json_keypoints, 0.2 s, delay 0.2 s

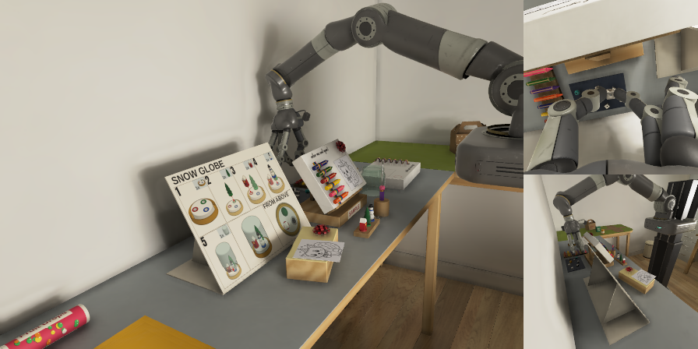R 721 -97 173, -19 5 -98, 28 96 0, 10, tips 0 -19 175, 30 104 173, 0 15 178, -30 98 175. Camera 4 1113 518, 56 -79 -27, -82 -56 -6
{"arm": {"points": [742.7, -103.5, 290.6, 716.3, -111.7, 172.9, 724.7, -82.6, 172.9], "thumb": [0.0, -18.6, 175.4], "index": [30.3, 103.9, 172.8], "middle": [0.0, 15.0, 177.7], "ring": [-30.3, 97.8, 174.7]}}

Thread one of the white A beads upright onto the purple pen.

{"arm": {"points": [694.7, -111.3, 374.3, 671.0, -116.3, 256.3, 675.0, -96.7, 256.4], "thumb": [0.0, -10.2, 172.5], "index": [30.3, 108.8, 169.6], "middle": [0.0, 1.7, 172.2], "ring": [-30.3, 94.4, 176.4]}}
